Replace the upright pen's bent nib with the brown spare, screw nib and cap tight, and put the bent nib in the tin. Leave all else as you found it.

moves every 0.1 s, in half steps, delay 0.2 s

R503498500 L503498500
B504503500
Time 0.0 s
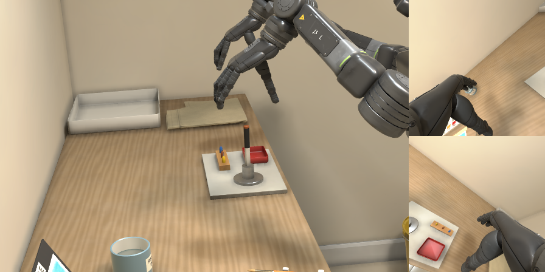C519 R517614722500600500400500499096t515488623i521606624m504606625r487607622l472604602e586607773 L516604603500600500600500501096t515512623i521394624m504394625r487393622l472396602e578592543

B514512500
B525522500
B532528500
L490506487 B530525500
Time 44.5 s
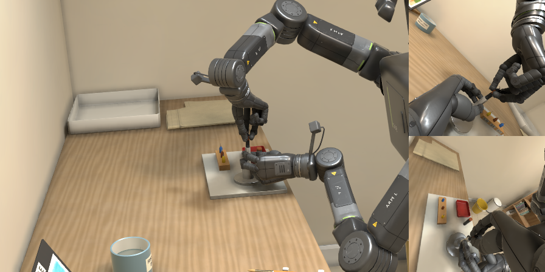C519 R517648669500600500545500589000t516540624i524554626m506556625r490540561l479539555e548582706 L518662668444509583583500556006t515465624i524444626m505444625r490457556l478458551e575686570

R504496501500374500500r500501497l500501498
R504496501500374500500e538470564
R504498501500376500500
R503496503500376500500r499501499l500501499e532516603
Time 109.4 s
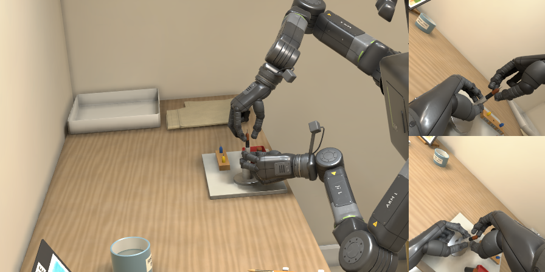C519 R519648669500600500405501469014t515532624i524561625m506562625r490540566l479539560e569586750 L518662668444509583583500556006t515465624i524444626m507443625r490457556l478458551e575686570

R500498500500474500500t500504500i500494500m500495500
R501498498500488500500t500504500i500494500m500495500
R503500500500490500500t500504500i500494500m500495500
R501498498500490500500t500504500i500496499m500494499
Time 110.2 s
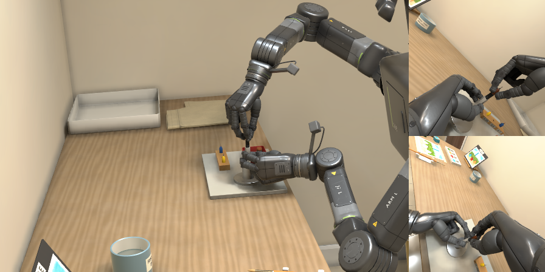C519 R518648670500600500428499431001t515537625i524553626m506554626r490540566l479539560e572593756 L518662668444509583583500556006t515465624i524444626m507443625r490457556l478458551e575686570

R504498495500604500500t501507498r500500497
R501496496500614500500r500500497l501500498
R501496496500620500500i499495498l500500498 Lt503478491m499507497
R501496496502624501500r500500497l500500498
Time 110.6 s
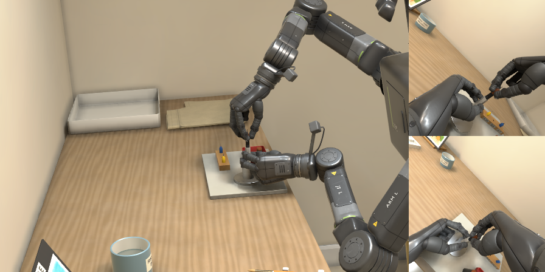C519 R518648670500600500402500478000t515539624i524553625m506554625r490540563l479539557e569585749 L518662668444509583583500556006t515465624i524444626m507443625r490457556l478458551e575686570

R501498496502624501500e451464380
R501498496502624501500r500501497l500501498
R501498496500624500500
R500498497500626500500e468500407
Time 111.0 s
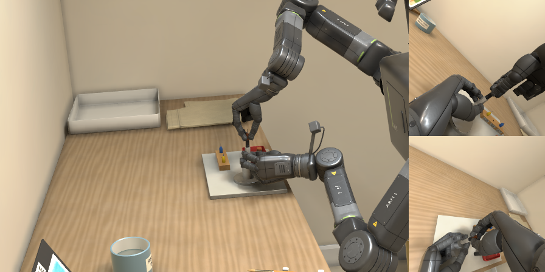C519 R518648669500600500416500554000t515539624i524553625m506554625r491540559l479540554e559577729 L518662668444509583583500556006t515465624i524444626m507443625r490457556l478458551e575686570

R498498499500626500500t501507498r499501499l500501498e476502419
R498498499500626500500
R500498500500624500500
R500498500500622500500r500501499l500501499e480526471
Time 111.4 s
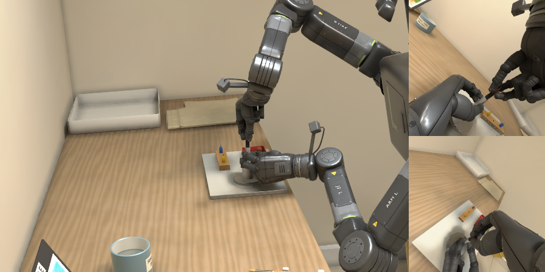C519 R518648669500600500481500598000t515539624i524552625m506554625r490541558l479541553e553576711 L518662668444509583583500556006t515465624i524444626m507443625r490457556l478458551e575686570

R502498501500624500500
R502498501500624500500
R502498501498624499500t502505498r500501499e491524521
R500498503498602499500t502504499i499498500m500497499r500501500 Lt504478491i497514494m499508496
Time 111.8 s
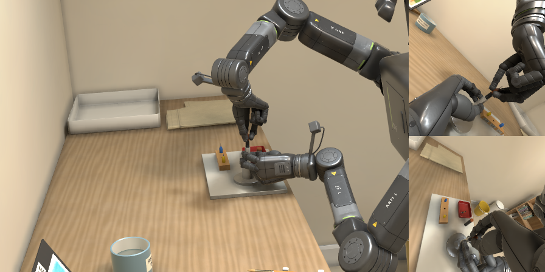C519 R517648669499600500558500581000t514539624i524552625m506554625r490542556l478542551e549580705 L518662668444509583583500556006t515465624i524444626m507443625r490457556l478458551e575686570

Rt502500499i500503500m501501499r500499502l500500502
R503498500500516500500t502495501i501508501m501505500r500498507l501497505
R503498497500494500500t502494501i501511501m501506500r500498505l501497507
R503496497500476500500t501494501i501510501l501498506
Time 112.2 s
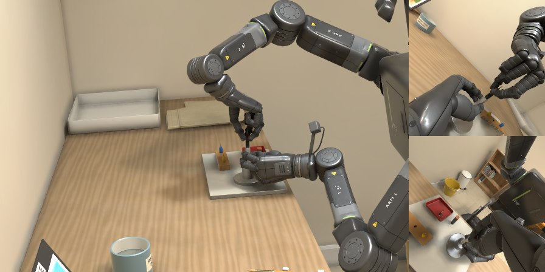C519 R517648669500600500596500529000t513539623i523551625m506556625r490542556l478542551e548583708 L518662668444509583583500556006t516465624i524444626m507443625r490457556l478458551e575686570

R504498498499446502500i500505500r500500502
R504498498500420503500i499501500r500500502l500500502e502488478
R504498498502406501500r500500502
R503496497502404501500r500500502e510478485
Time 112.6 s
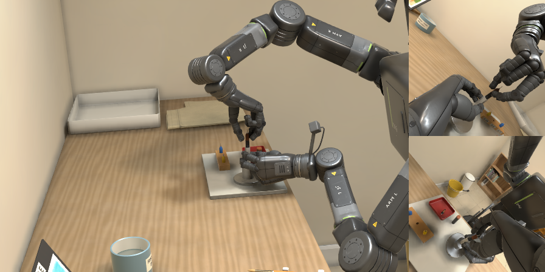C519 R517648669500600500591500542014t515533624i524562625m507561625r490540562l479539558e548583707 L518662668444509583583500556006t516465624i524444626m507443625r490457556l478458551e575686570

R504498498500404500500r500500502
R503496500500404500500r500500502
R504498501500404500500
R503498500500420500500t500505500i500495500m500495500
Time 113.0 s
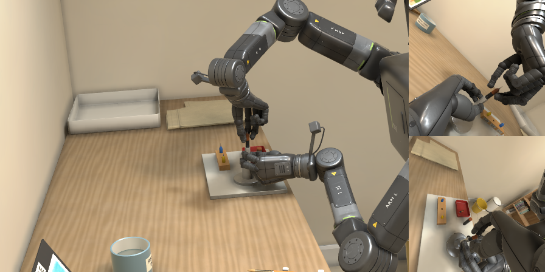C519 R517648669500600500549501587014t515532624i523561626m507562625r490540565l479539559e550579705 L518662668444509583583500556006t516465624i524444626m507443625r490457556l478458551e575686570

R504498498502450501500
R501496498502476501500i500494500m500494500e506490502
R501498498500490500500t500504500i500494500m500494500
R503498500500492500500t500504500i500494500m500494500
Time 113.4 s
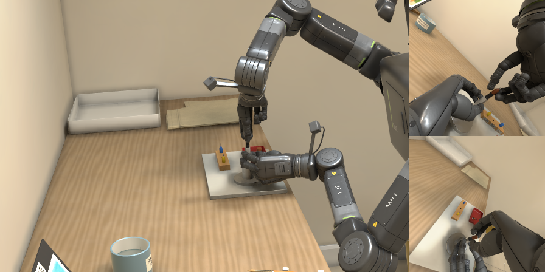C519 R518648669500600500499500600008t515535624i523558626m507558626r490540566l479539559e552577709 L518662668444509583583500556006t516465624i524444626m507443625r490457556l478458551e575686570

R503500500500492500500t499500500i500498499m500499499
R503498500500510500500t500505498i499498498m499498498r500500499
R500498500500550500500t501509497i499496498m499496497r500500497l501500497
R500498500500586500500t501509497
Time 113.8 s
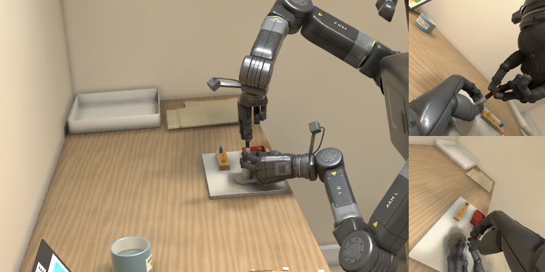C519 R518648669500600500493500600002t515537625i524554626m507554626r490540566l479539559e552576709 L518662668444509583583500556006t516464624i524444626m507443625r490457556l478458551e575686570

R498498499500604500500t501505498i499496499r500500497e483522473
R500498500500608500500t501506498r500500497l500500498
R502498501500606500500t502507498i499496498l500500498
R502498501500606500500t502508498i499496498m500495498r500500497l500500498
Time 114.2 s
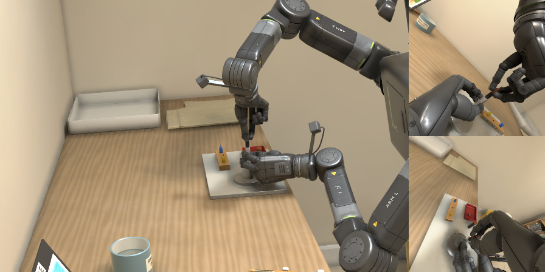C519 R517648669500600500536500593000t514539624i524554626m506554625r490540563l479539557e550579706 L518662668444509583583500556006t516464624i524444626m507443625r490457556l478458551e575686570

R502498501500606500500t502505499i500498500m500496499r500500497l501501498e496514517
R502496501500590500500t503505499i499499500r500501498l500501498 Lt503479492i497514495m498509496
R502496501500552500500
Rl500501499
